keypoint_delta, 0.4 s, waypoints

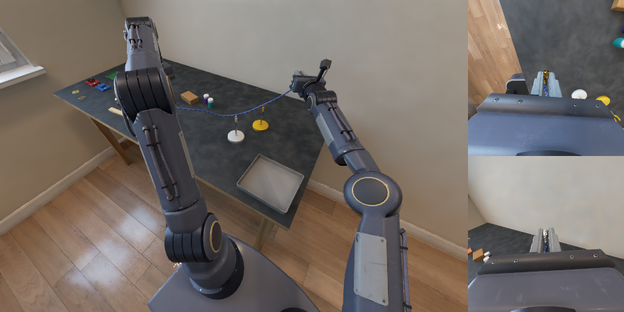R 263 329 702, -6 6 100, 99 9 5, 11. L -273 382 605, -2 100 1, 71 1 70, 11. Camera 588, 0 77 64, 100 0 0

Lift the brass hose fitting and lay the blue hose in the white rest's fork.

R490616498549590480529589470 L512641471483499498501498510
